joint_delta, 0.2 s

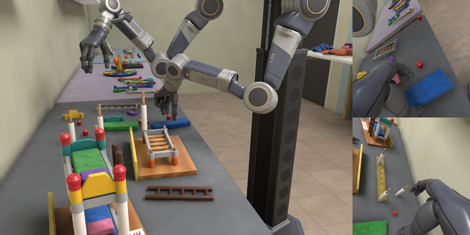R joints 33 44 -11 93 38 -106 -31, 523 -302 252, 0 1 -100, 87 49 0, 87, tips 15 -4 124, 24 98 125, 6 98 125, -10 41 66, -21 39 60. L joints -21 28 -44 81 40 -70 -36, 286 -199 55, 1 0 -100, 17 99 0, 68, tips 15 -5 124, 24 -88 125, 7 -89 125, -10 -40 66, -21 -39 59. Torso joints 579. Base. Camera 929 761 426, -55 -78 -32, -82 58 -1

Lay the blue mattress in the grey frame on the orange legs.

R500500500500500500500501t500500500m500500500r500500500l500500500 L500492499486499517488499t500500500m500501500r500500500l501500499 B500500500
